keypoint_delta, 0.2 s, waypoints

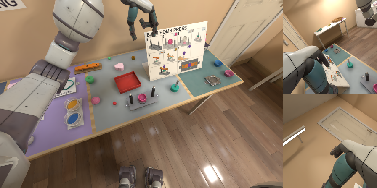R 465 -63 301, -73 -5 69, 68 -20 71, 119, tips 21 -14 152, 30 130 154, 6 130 155. L 13 280 501, 10 99 -13, -99 8 -15, 47, tips 21 -12 153, 21 -104 155, 9 -54 93. Base. Head 4 59. Camera 591, 0 85 52, 100 0 0

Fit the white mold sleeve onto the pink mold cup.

R500500500500500500500500500 L507487556504498480508499503t500500500i500500500m500500500 B500500500
